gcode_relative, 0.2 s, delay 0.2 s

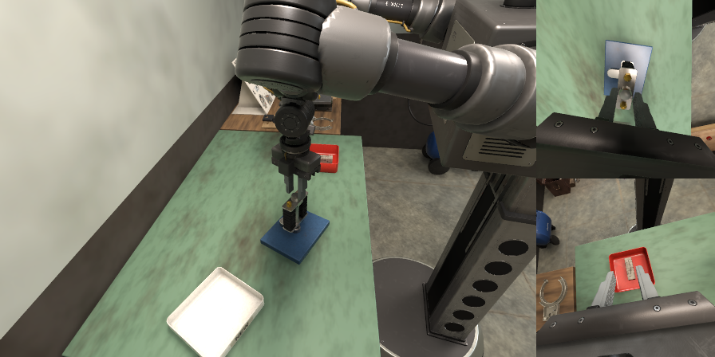R 483 -154 181, -64 -8 -77, -12 99 0, 36. L 438 215 168, 0 0 -100, -92 40 0, 28. Camera 299 743 640, 29 -73 -62, -94 -32 -7

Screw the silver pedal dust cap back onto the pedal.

T2 G91 G1 X0.3 Y0.4 Z-0.1 A-0.1 B0.0 C23.3 S27.5
